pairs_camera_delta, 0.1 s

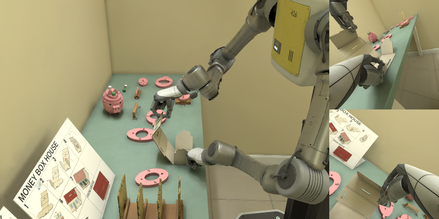R -19 31 1372, -20 86 48, -98 -21 -3, 0, tips 18 41 123, 20 58 124, 7 49 68, -11 47 60. L 132 245 1344, -2 77 64, 63 51 -58, 0, tips 27 -85 102, 31 -119 131, 6 -44 69, -11 -40 63. Base. Camera 1606, -2 -88 -47

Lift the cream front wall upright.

R: position x=+0 y=+1 z=+1 rotation rx=+0.0 ry=+0.2 rz=-0.2 thumb thumb_x=+1 thumb_y=+3 thumb_z=-1 index index_x=+1 index_y=-3 index_z=-1 middle middle_x=+0 middle_y=+0 middle_z=+0 ring ring_x=+0 ring_y=+0 ring_z=+0 | L: position x=+2 y=+9 z=+3 rotation rx=-2.3 ry=+0.8 rz=-1.0 thumb thumb_x=+0 thumb_y=+0 thumb_z=+1 index index_x=-2 index_y=+13 index_z=+4 middle middle_x=+0 middle_y=+0 middle_z=-1 ring ring_x=+0 ring_y=+0 ring_z=+1 | base forward=+0 left=+0 turn_left=+0.0
